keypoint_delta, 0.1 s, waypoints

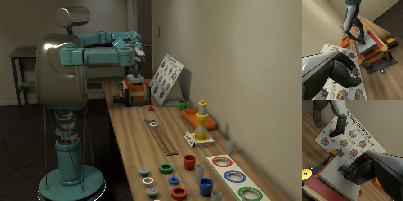R -107 502 2037, -1 100 -1, 97 1 22, 9, tips 15 34 124, 21 58 125, 4 59 125. L -83 495 2213, 0 100 -1, -48 1 88, 34, tips 16 -22 124, 21 -72 126, 4 -71 125. Base. Camera 699, 0 32 95, 100 1 0

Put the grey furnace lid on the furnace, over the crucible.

R500509499510499504492499500t502515495i499491497m500496498 L499500500498500503502500495t500501500i501500500m500499500 B500500500
